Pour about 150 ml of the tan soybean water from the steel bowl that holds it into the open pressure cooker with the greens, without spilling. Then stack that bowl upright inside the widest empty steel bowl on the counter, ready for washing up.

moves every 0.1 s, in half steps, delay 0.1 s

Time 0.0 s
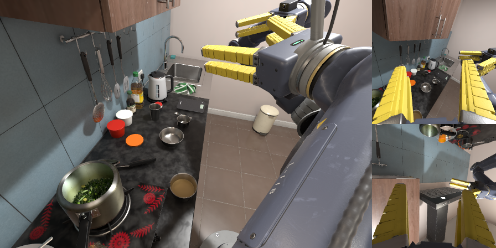C539 R551522382418529451549494413111e576556476 L529518338463507593586465537111e500554226

hold
R500502500502498500500
R498508499504496501500
R496518499507492502500
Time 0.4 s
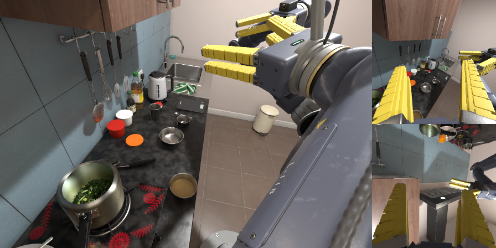C539 R551522382418529451550495413111e576556476 L529518338463507593586465537111e500554226

R491528498513486503500
R489540498518480506500
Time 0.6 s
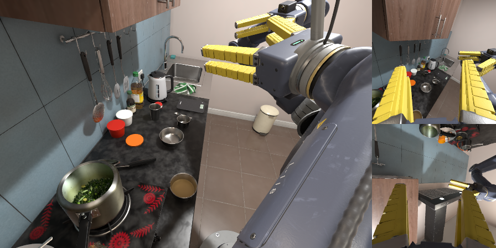C539 R551523382419530450552497415111e575558476 L529518338463507593586465537111e500554226

R487548497522476507500
R485556497524474506500
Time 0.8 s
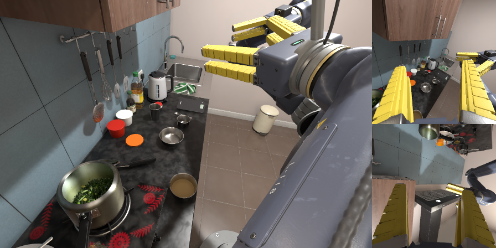C539 R550527382422532446557503418111e575563477 L529518338463507593586465537110e500554226

R483558496526474506500
R483562496527472508500
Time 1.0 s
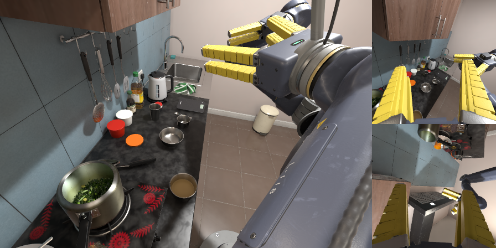C539 R548532382426535442564512424111e575569478 L529518338463507593586465537110e500554226

R485562496527472508500
R485564496527472508500e500554502
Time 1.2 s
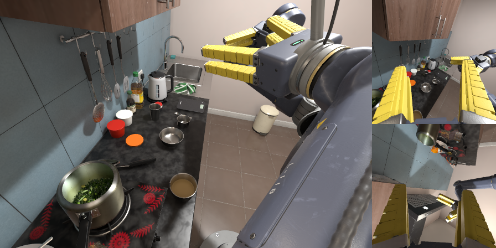C539 R547537381429537440569518430111e575575479 L529518338463507593586465537110e500554226

R483564496526472506494e502548500
R483566496528472506500e504544501
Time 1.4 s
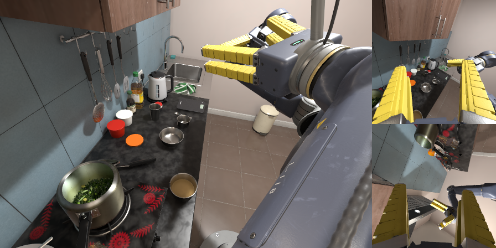C539 R545545381436542436576529442111e576581479 L529518338463507593586465537110e500554226

R483566498527474508488
R483570498527474508500
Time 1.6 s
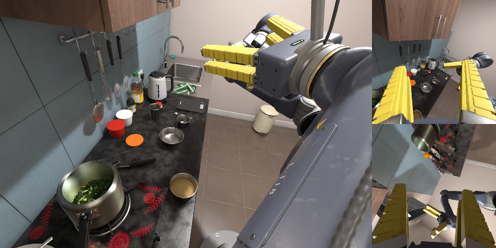C539 R543552380441547434581535453109e576586479 L529518338463507593586465537110e500554226

R483572498526474506491
R483572496528472506500
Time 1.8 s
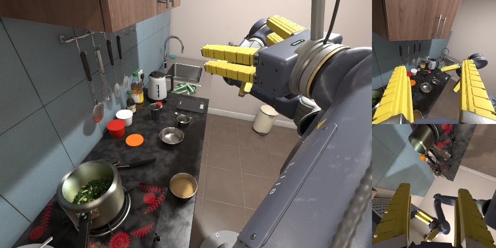C539 R541559380446552433584542465099e577590480 L529518338463507593586465537110e500554226

R483574496529472507487
R481578496527472508500
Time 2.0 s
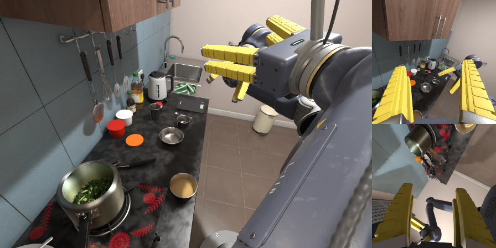C539 R540566380452557434586546477091e578593480 L529518338463507593586465537110e500554226

R481580498527474508484
R483582498527474508500
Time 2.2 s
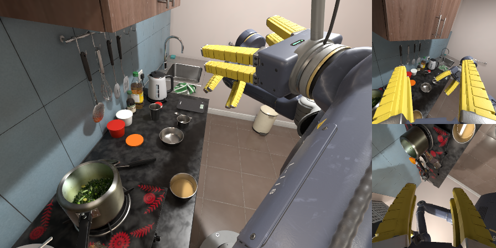C539 R538574379457562435586550491080e579596480 L529518338463507593586465537110e500554226

R483586496529474507483
R481590496526474506500e496522493
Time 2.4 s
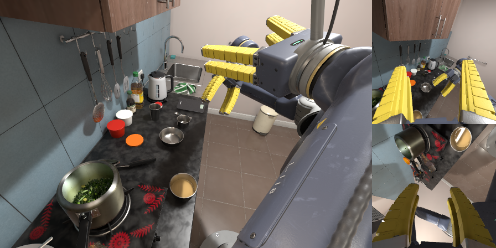C539 R536583379461567437585553504069e580598480 L529518338463507593586465537110e500554226

R481594496526474506483e494524491
R481600496527472508500e494524493
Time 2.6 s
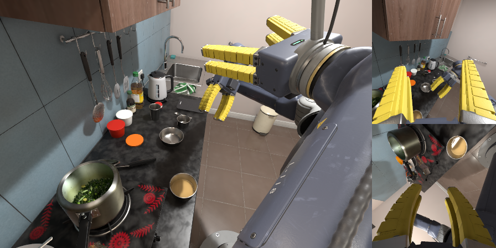C539 R534590379464571439583554514058e580600480 L529518338463507593586465537110e500554226

R481604496529472507487e494520491
R481608496527474508500
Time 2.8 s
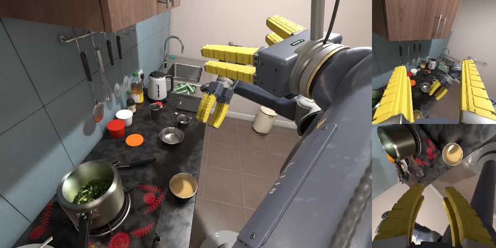C539 R532600378468575442580554527046e579603479 L529518338463507593586465537110e500554226

R482608494527476508497
R486610493525476508500
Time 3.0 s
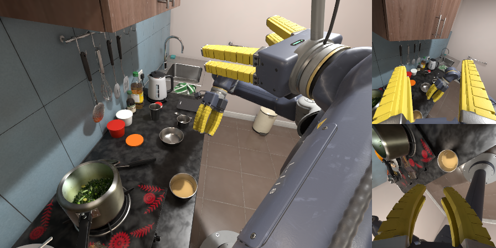C539 R529614378473581448574552543039e579605478 L529518338463507593586465537110e500554226

R486612493522478507500
R488612495522480505500
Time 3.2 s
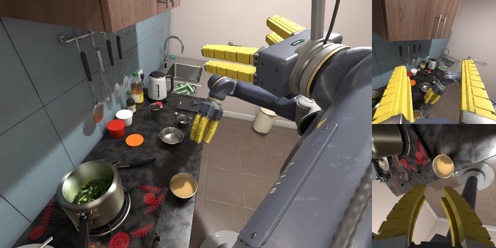C539 R528625377475585453568550554038e578608477 L529518338463507593586465537110e500554226

R490612492520482505500
R493612489518484506500
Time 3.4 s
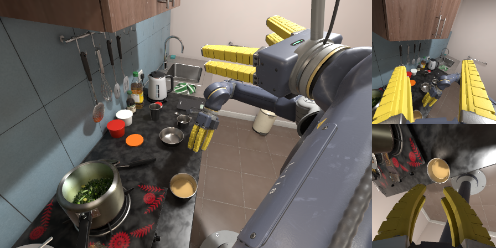C539 R527636377477587457563547562038e577611475 L529518338463507593586465537110e500554226

R495610489515486504500e497548480
R498600490513488503500
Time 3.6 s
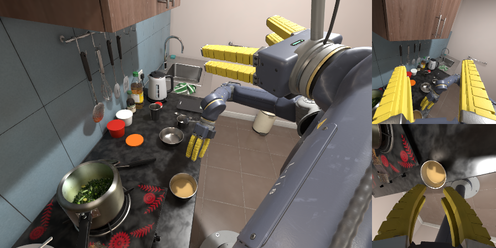C539 R526648375478590462558544569038e576615473 L529518338463507593586465537110e500554226

R500586490509492504500
R502564491507494502500
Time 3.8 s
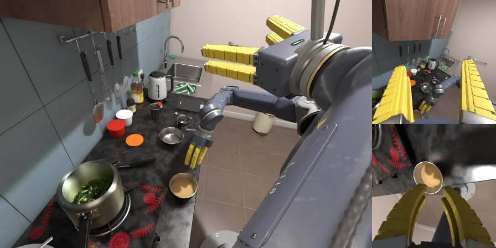C539 R525659374479591465554541573038e576620471 L529518338463507593586465537110e500554226

R503540495504496501500
R500520498502498501500
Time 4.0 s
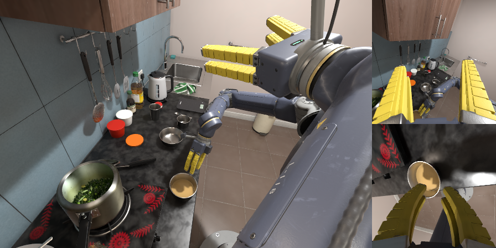C539 R526666373479592466552540576038e576623470 L529518338463507593586465537110e500554226

hold
hold
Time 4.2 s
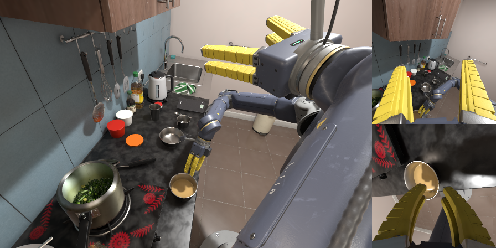C539 R525669373479592467551539577038e576624469 L529518338463507593586465537110e500554226

hold
R500508500
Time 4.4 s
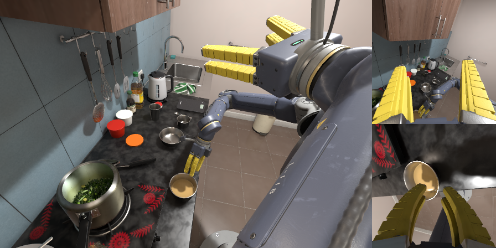C539 R525669373478592467551539577038e576624469 L529518338463507593586465537110e500554226

R500518498
R499536496
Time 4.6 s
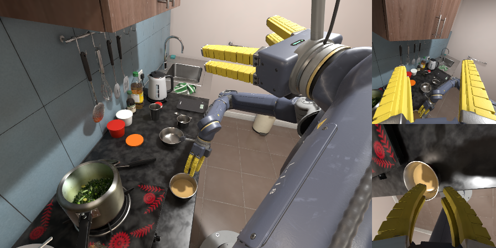C539 R525669373478592467551539577038e576624469 L529518338463507593586465537110e500554226

R499546494
R498548492
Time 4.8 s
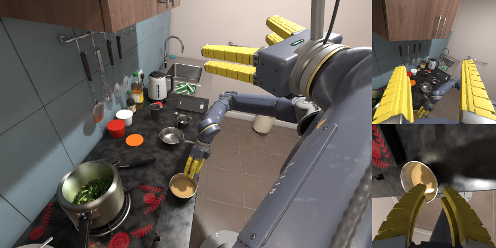C539 R525674373478592467551539577038e577626469 L529518338463507593586465537110e500554226

R496542493
R497532495
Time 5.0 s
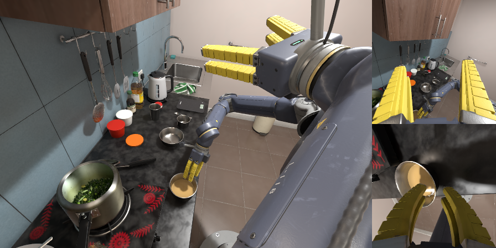C539 R525678372478592467551539577038e578629468 L529518338463507593586465537110e500554226

R498522499
R498510499
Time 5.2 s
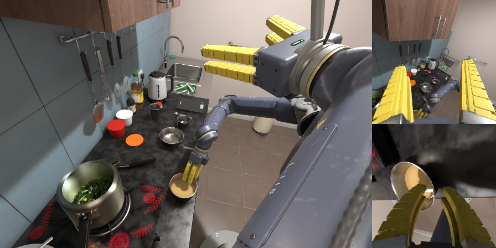C539 R525682371478592467551539577038e578631467 L529518338463507593586465537110e500554226

hold
R500500500
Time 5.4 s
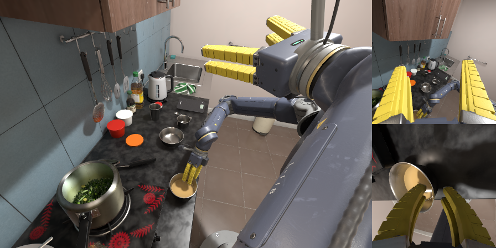C539 R524682371478592467551539576038e578632466 L529518338463507593586465537110e500554226

R500500502500500500463
hold
R500500500
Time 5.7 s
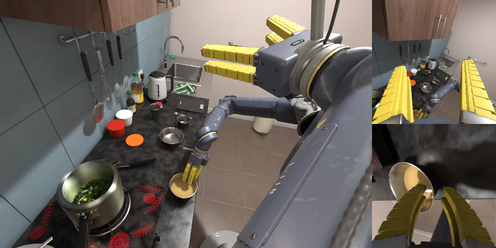C539 R524682371478592467551539576038e578632467 L529518338463507593586465537110e500554226

hold
hold
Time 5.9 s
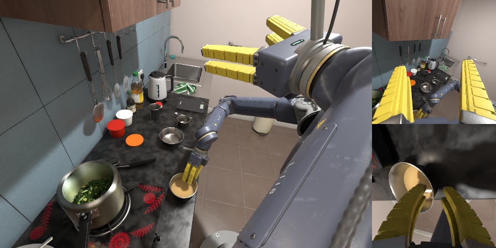C539 R524682371478592467551539576038e578632467 L529518338463507593586465537110e500554226

hold
hold
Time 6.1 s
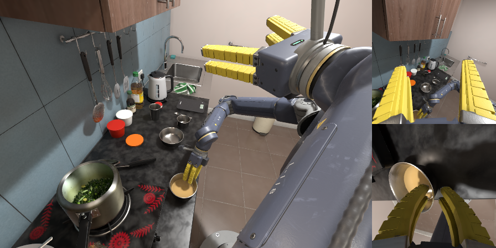C539 R525682371478592467551539576019e578632467 L529518338463507593586465537110e500554226

hold
hold
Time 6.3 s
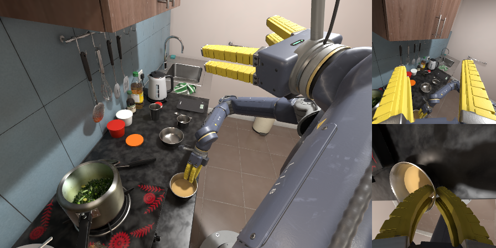C539 R524682371478592467551539576004e578632466 L529518338463507593586465537110e500554226

hold
hold
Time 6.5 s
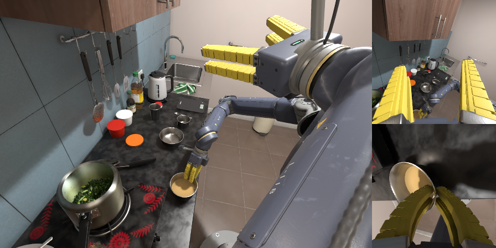C539 R525682371478592467551539577003e578632467 L529518338463507593586465537110e500554226

R500500500500500500500
hold
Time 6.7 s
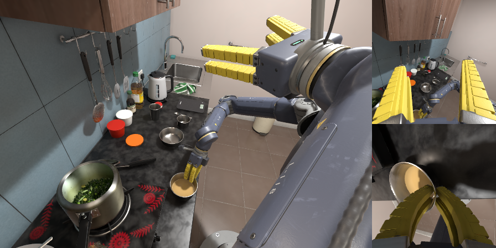C539 R525682371478592467551539577002e578631466 L529518338463507593586465537110e500554226

hold
R500494498498500500500
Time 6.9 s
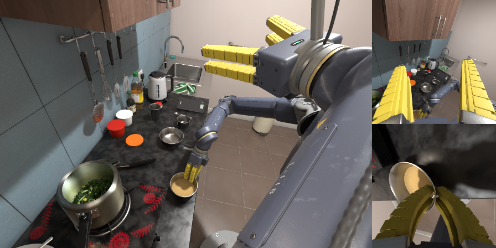C539 R525682371479592468551539577002e578631466 L529518338463507593586465537110e500554226

R500482498497500503500
R500464500495500505500
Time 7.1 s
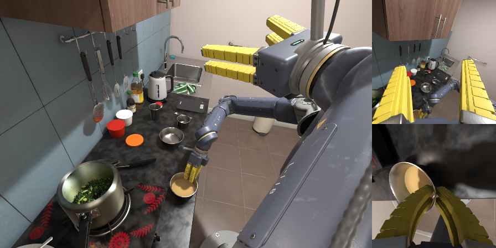C539 R525682371479592468551539577002e578631466 L529518338463507593586465537110e500554226

R500446500493500506500
R498426499495504503500e494476510
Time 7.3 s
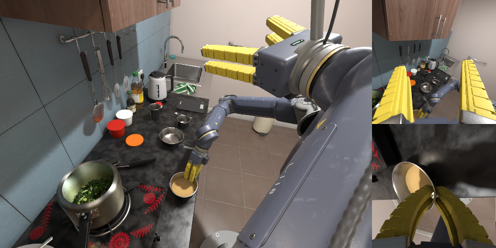C539 R525680371478592467551540576003e578630467 L529518338463507593586465537110e500554226

R497410495496506501500
R491396490498508500500
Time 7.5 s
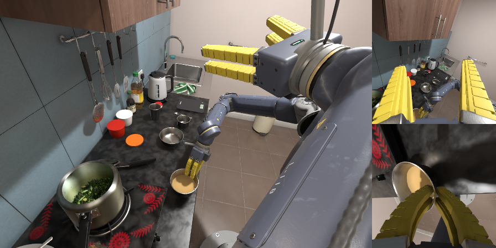C539 R524672371476590465551543575003e578628468 L529518338463507593586465537110e500554226

R486390487498510500500
R477388481498510500500
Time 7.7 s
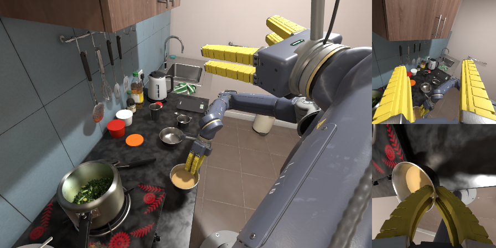C539 R524662370475590465553543573002e574623468 L529518338463507593586465537110e500554226

R470390477500510500500
R457394469500510500500e427442464
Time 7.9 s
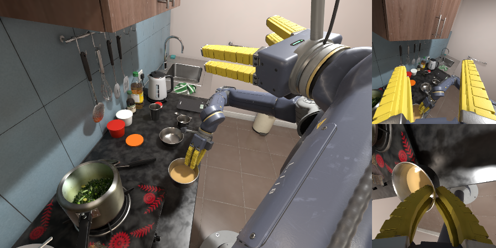C539 R522651369473590466555543571002e568617467 L529518338463507593586465537110e500554226

R448400465498510500500
R438410457498510500500
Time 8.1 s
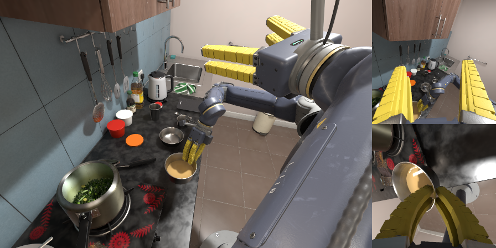C539 R519642367473590467557543570002e560610464 L529518338463507593586465537110e500554226

R431418455499510502500
R424430449500510502500
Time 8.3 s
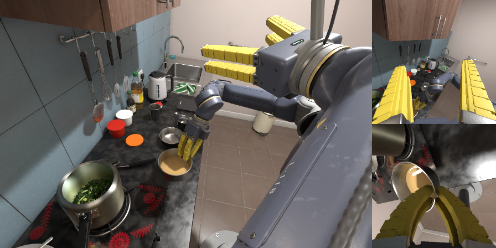C539 R514633363472590468560543568002e553604459 L529518338463507593586465537110e500554226

R417438448499510502500
R413446445499510502500e442462430
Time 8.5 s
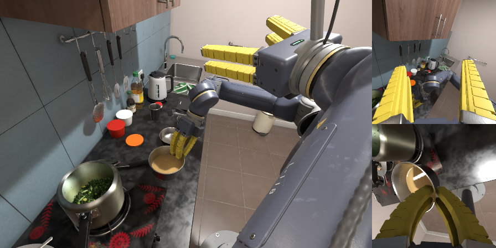C539 R504623357471591469563543565002e546598453 L529518338463507593586465537110e500554226

R410454444499510502500e445468427
R409464440499510502500e448470422
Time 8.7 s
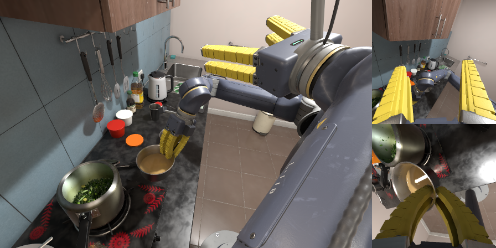C539 R495618351470591470565542563002e540594446 L529518338463507593586465537110e500554226

R405472439499510502500e454472421
R403480439499510504500e457478418
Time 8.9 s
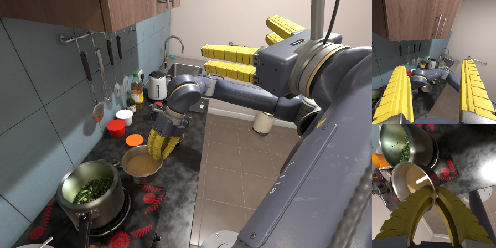C539 R486614345469591471568542560002e534590437 L529518338463507593586465537110e500554226

R403486441499510504500e461484417
R410496444499510504500
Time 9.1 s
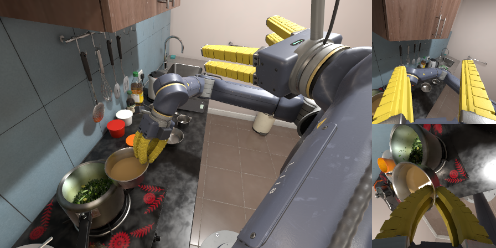C539 R476611339468591472570542558002e529587429 L529518338463507593586465537110e500554226

R417502448499510502500
R432508459
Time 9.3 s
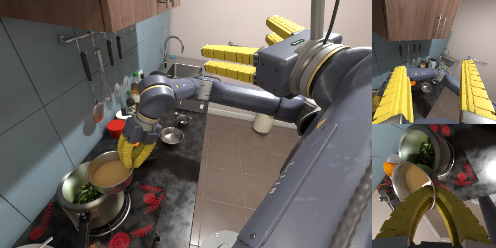C539 R469611334467591473571542556002e526586420 L529518338463507593586465537110e500554226

R447510468499506504500
R464510480
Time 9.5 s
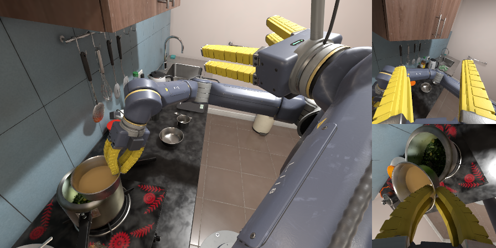C539 R459611328467591474573542554002e523585413 L529518338463507593586465537110e500554226

R478508487
R490504494
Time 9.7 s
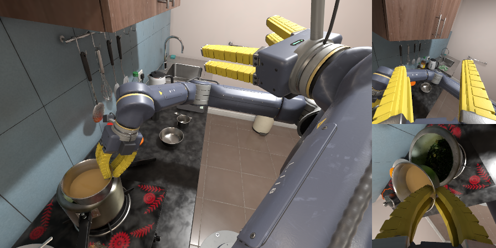C539 R455613326465590475574543552002e522585409 L529518338463507593586465537110e500554226

hold
hold
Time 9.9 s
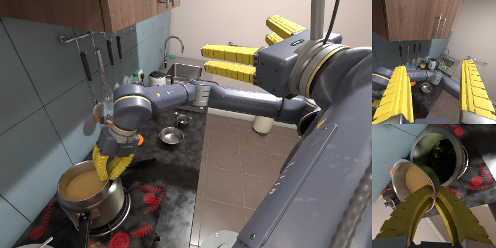C539 R454613325465590475574543552002e522585408 L529518338463507593586465537110e500554226

hold
R500498500498500499500
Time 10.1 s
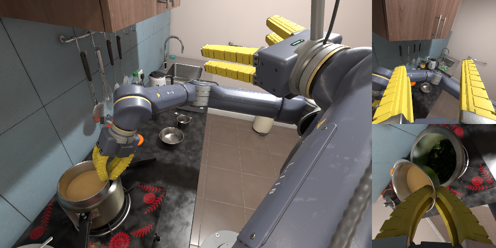C539 R454613325465590475573543552002e522585408 L529518338463507593586465537110e500554226

R500496500493500498500
R500494498488500493500
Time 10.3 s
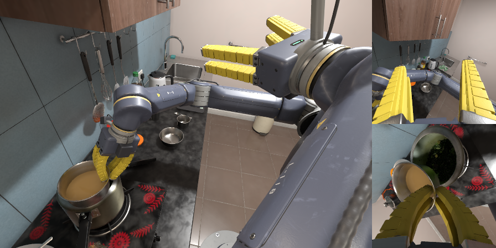C539 R454613325465590475574543552002e522585408 L529518338463507593586465537110e500554226

R501492498485500489500
R501490498482500486500
